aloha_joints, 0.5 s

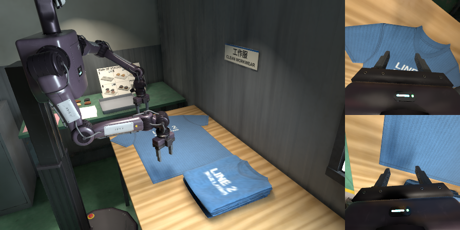R joints 8 -3 -18 80 18 -88 53, 478 -112 113, 0 0 -100, 80 60 0, 69. L joints 48 72 -84 87 -55 -10 48, 383 437 123, 0 0 -100, 80 60 0, 69. Torso joints 945. Base. Camera 416 -1136 842, 10 89 -44, 99 -14 -6
[0.845, 1.251, -1.472, 1.517, -0.963, -0.181, 0.837, 0.63, 0.134, -0.056, -0.307, 1.403, 0.309, -1.541, 0.933, 0.63, 0.945, 0.000, 0.000, 0.000]

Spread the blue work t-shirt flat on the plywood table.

[0.771, 1.242, -1.545, 1.473, -0.810, -0.169, 0.502, 0.55, 0.177, -0.097, -0.222, 1.247, 0.410, -1.427, 1.057, 0.55, 0.945, 0.000, 0.000, 0.000]
